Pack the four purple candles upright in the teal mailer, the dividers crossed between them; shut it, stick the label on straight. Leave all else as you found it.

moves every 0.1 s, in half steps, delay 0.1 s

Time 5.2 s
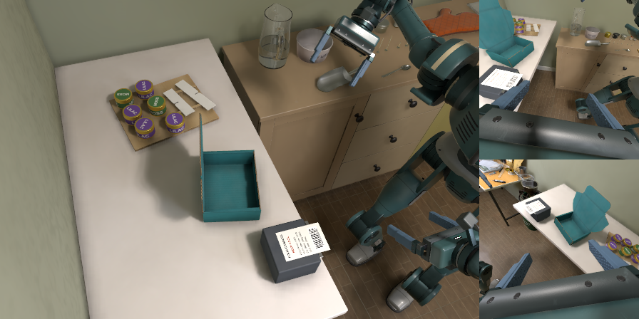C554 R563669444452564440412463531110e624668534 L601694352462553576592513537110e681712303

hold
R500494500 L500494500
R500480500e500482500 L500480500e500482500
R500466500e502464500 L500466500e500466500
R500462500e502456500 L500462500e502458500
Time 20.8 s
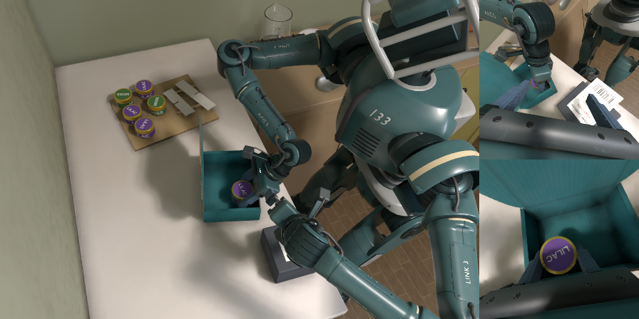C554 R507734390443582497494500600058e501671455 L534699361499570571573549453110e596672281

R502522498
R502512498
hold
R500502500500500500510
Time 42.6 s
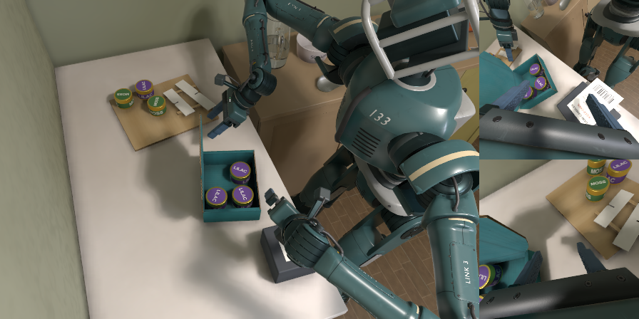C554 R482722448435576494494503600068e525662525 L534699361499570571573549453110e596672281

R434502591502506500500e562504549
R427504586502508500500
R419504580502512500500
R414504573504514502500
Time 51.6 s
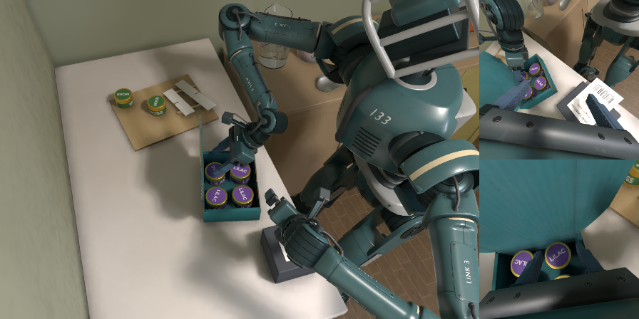C554 R489723414436577497498502600064e502659484 L534699361499570571573549453110e596671281

R503492581490518475500
R501504588488520473500e543498610
R497508590488520471482e552500605
R493510588488520471500
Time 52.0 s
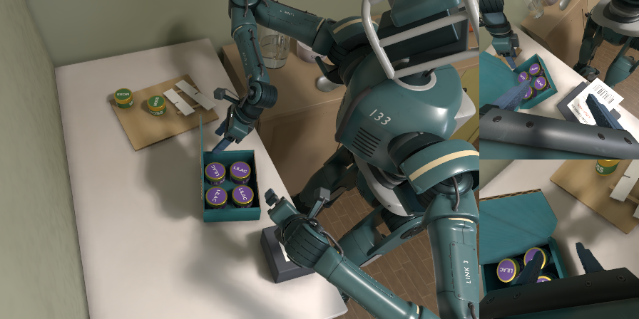C554 R490722432452588498512509599063e510659506 L534699361499570571573549453110e596672281

R489510587488520471500
R485514587488520471500
R481512585488520471500
R477512582490520471500
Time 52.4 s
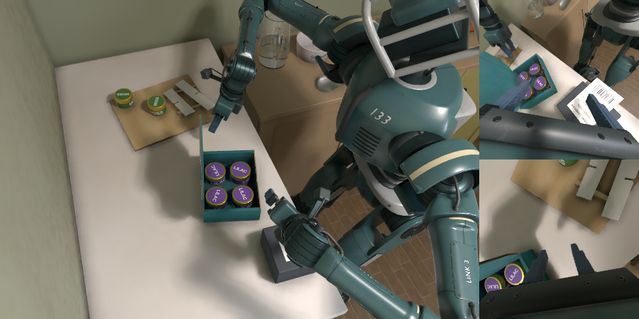C554 R486725450471596495529513595046e524661524 L534699361499570571573549453110e597671281

R473510580490520471500
R469508578490520471500
R466506577488520471500
R464504575488520471500
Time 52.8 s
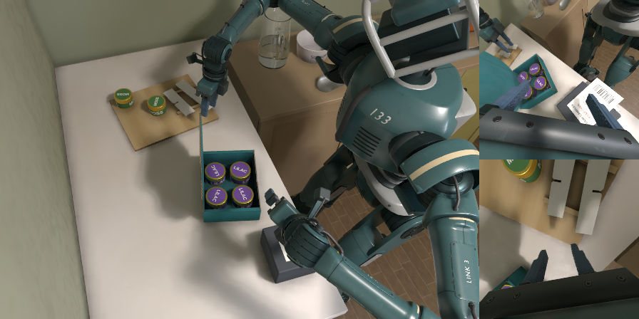C554 R480727467491599490546512588046e532663531 L534699361499570571573549453110e597671281

R462504573490520471500
R462502571490520471500
R460500569490520471500
R462500569490520471500e476498480
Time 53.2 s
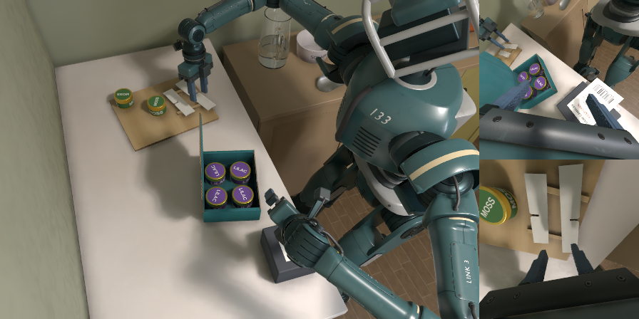C554 R473727483511598482561508579046e531664530 L534699361499570571573549453110e596671281

R462500567492518473500e472494476
R472498552494514479500e474498478
R483500535495510486500
R490500519499506492500
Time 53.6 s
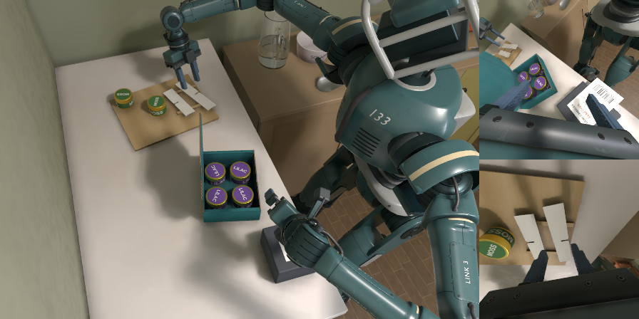C554 R467727494525594475569501572046e525664526 L534699361499570571573549453110e596672281

R493500511500504496500
hold
R500502502
hold
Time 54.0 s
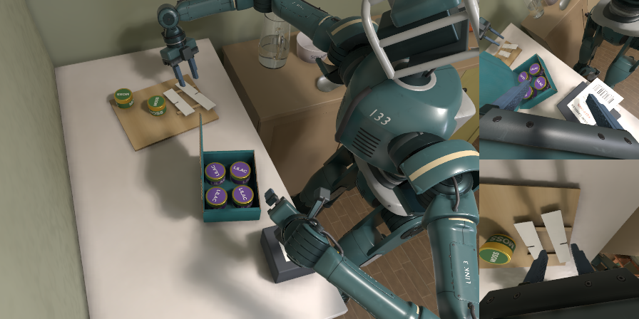C554 R466727495526593474571500571046e524664525 L534699361499570571573549453110e596672281

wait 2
R500508500
R502520498
R504532496
R504540496
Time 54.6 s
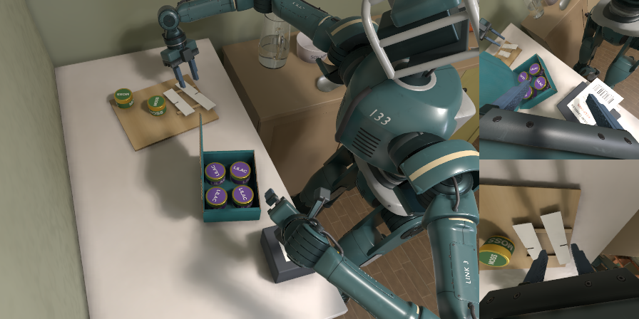C554 R466730495526593474571500571046e524666525 L534699361499570571573549453110e596672281

R502540498
R500534498
R500524498
R500516500
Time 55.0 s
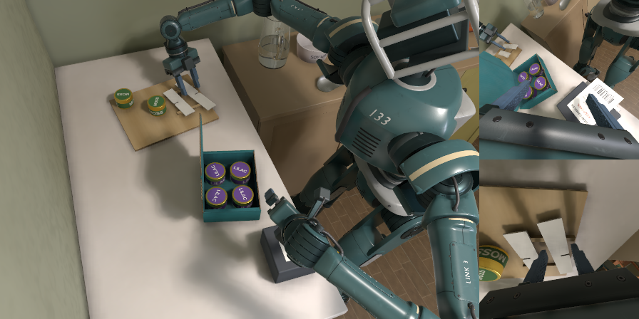C554 R467738495526593474571500571046e524668524 L534699361499570571573549453110e596672281

hold
hold
R500504500500500500484
hold
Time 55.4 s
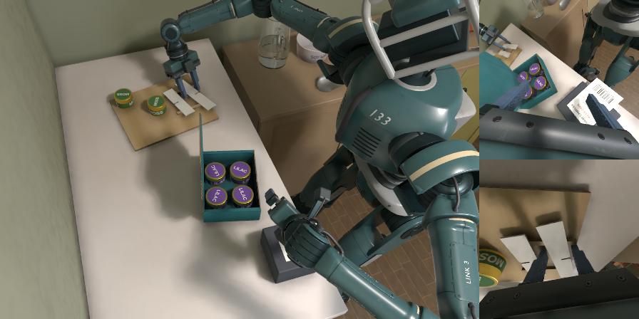C554 R467739495526593474571500571046e524668524 L534699361499570571573549453110e596672281

hold
hold
hold
hold
R500488500500500500492 L495498518500500500460
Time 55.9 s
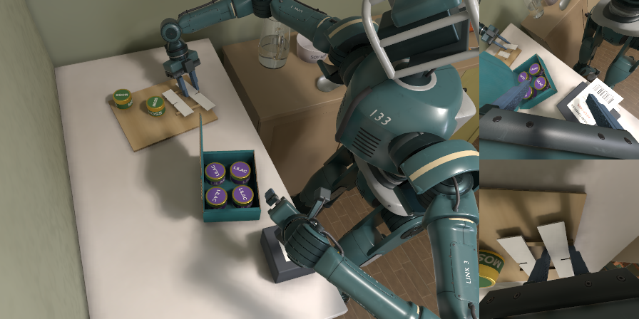C554 R467739495526593474571500571036e524668524 L534699361499570571573549453110e596672281

R500472498 L489494539500500500460
R504452494500502498500 L482490567500502500460
R511444489500506494500 L479488587500502500460
R522450476501512488500 L478488599502502500460
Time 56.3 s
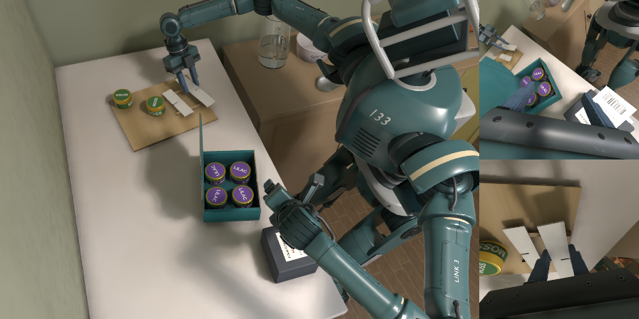C554 R468730493527593474572499569035e525666525 L530697373500570571573549452082e584673284

R533466461501520482500e504486504 L478488599502502500460e411494537
R542476451502524478500e502490502 L476488596502502502460
R546478448502526474500e504494502 L476486596502502502460
R546480448502528474500e502498502 L476486598502502500465
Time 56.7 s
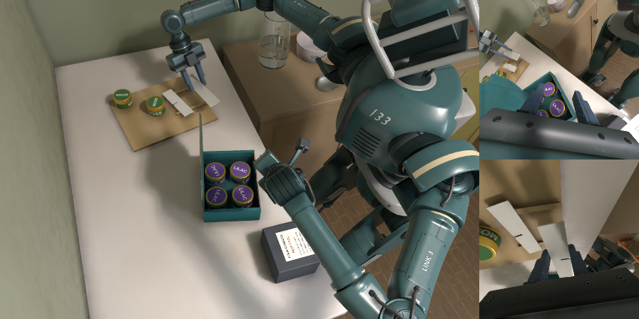C554 R476724484536589470581486556035e526664526 L525695394501570572572550451046e565672293

R545480445502528474500e504496502 L476486592
R545480445502528474500 L482490571
R545478445502528474500 L488494543
R545478445502528476500 L494496524
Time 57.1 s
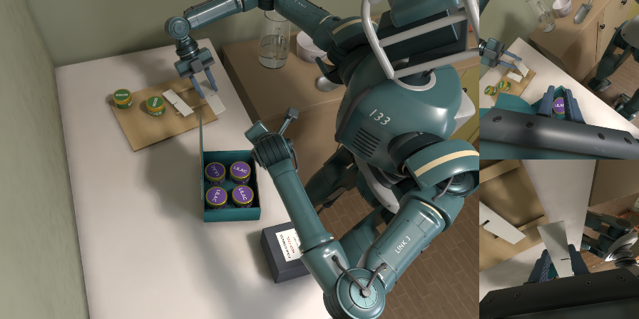C554 R486720472544582464587470538035e527663527 L522693409502569572571550451020e553669304

R545480445502528476500 L497498514
R545480445502528474500
R545478445502528474500
R545478445502528476500
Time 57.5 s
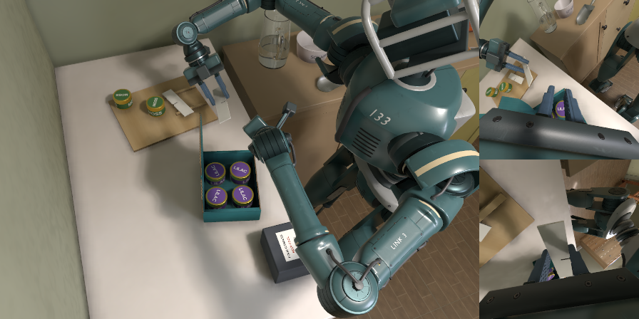C554 R495715460550574455586453519035e528664528 L521692411501569572571550451020e551669305

R543478445502528476500e504494502
R543480445502526474500
R541480445502528474500
R541480445502528476500
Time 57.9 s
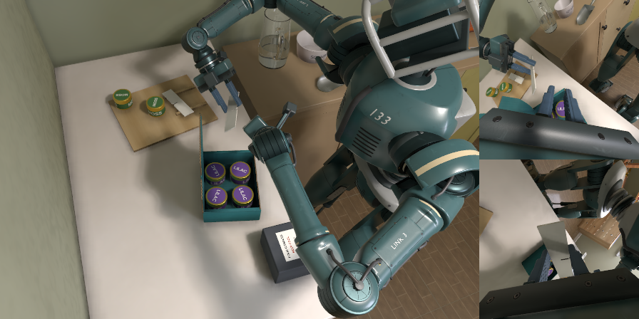C554 R504711449552566446579438501035e529663529 L521692411501569572571550451020e551669305

R541478445502528476500
R543478445502528476500
R541478445502528474500
R541480445502528474500
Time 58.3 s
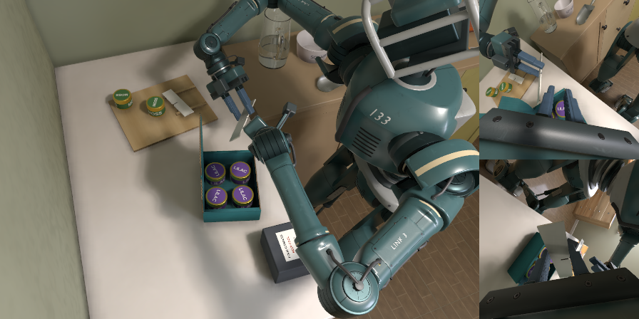C554 R513706437551558437565426485035e531664530 L521692411501569572571550451020e551669305

R541480445502528476500e502494502 Le498500500
R541480445502528476500e500492498
R538480449502526476500
R529484460501520482500
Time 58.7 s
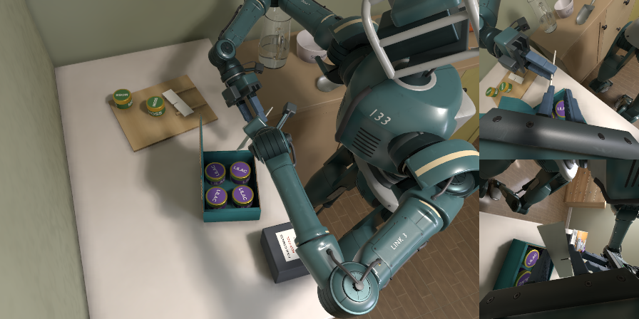C554 R521702425547551428547416472035e531663530 L521692411501569572571550451020e551669305

R518490475501512488500
R509494487500508494500
R507496493
R502498496500502498500
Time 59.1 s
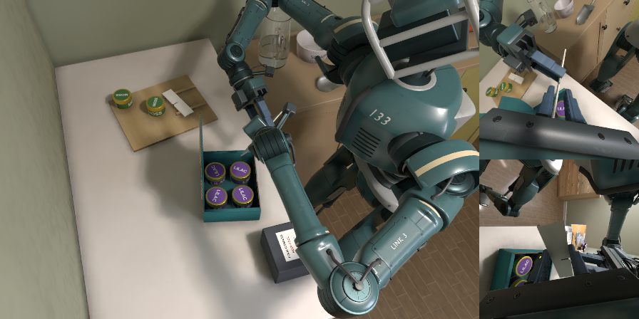C554 R524700421545548425540414468035e531662530 L521692411501569572571550451020e551669305

hold
hold
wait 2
L503506506502502498500
L507510513504502494500
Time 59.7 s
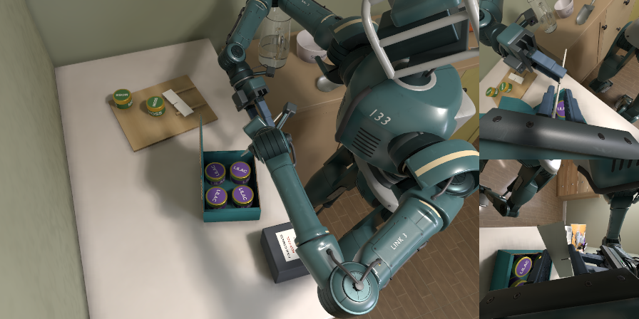C554 R524700421545548425539414468035e530663530 L521692411501569572571550451020e551670305

L507516517
L504516518502500498500
L503514516
L499510510
